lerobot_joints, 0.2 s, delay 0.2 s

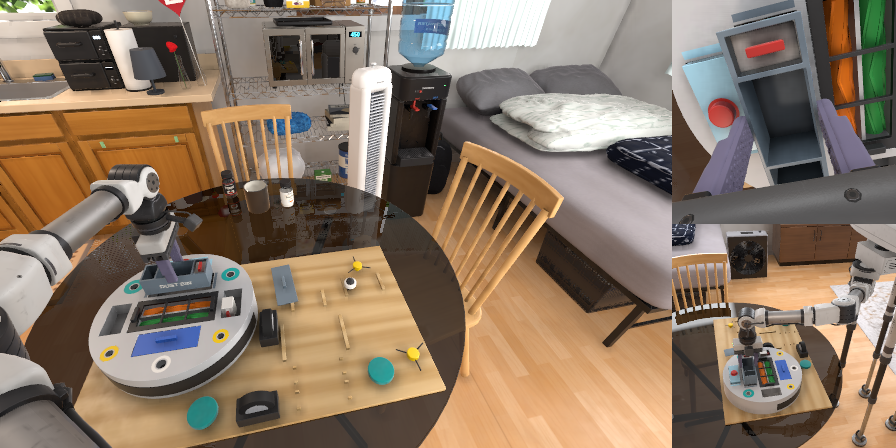R joints -46 100 99 71 77 85 78, 854 122 140, 0 -1 -100, -98 19 0, 51. Torso joints 591. Base. Camera 250 -32 656, 73 -30 -61, -37 -93 0
{"j1.pos": -46.4, "j2.pos": 99.8, "j3.pos": 99.0, "j4.pos": 70.7, "j5.pos": 77.1, "j6.pos": 84.9, "j7.pos": 78.1, "grip.pos": 46, "t1.pos": 591.0, "forward.pos": 0.0, "left.pos": 0.0, "turn_left.pos": 0.0}

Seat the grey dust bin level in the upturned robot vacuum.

{"j1.pos": -46.1, "j2.pos": 98.5, "j3.pos": 99.9, "j4.pos": 70.7, "j5.pos": 78.0, "j6.pos": 83.6, "j7.pos": 78.0, "grip.pos": 37, "t1.pos": 591.0, "forward.pos": -0.1, "left.pos": -0.1, "turn_left.pos": 0.0}
